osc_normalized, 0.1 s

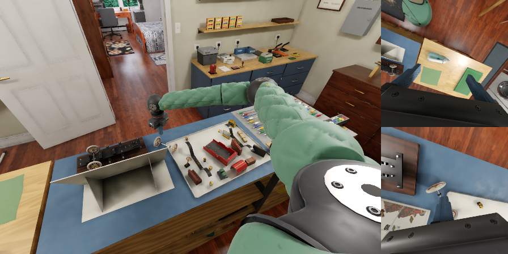R 826 -301 107, -1 -1 -100, 34 -94 1, 0. L 469 650 656, 0 0 -100, 0 100 0, 110. Base. Head -34 41. Camera 132 -43 790, 62 -42 -66, -56 -83 1

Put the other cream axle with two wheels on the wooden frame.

[-0.075, -0.007, -0.067, -0.004, 0.006, 0.073, 0.64, 0.000, 0.000, 0.000, 0.000, 0.000, 0.000, -1.00, 0.000, 0.000, 0.000, 0.000, 0.000]
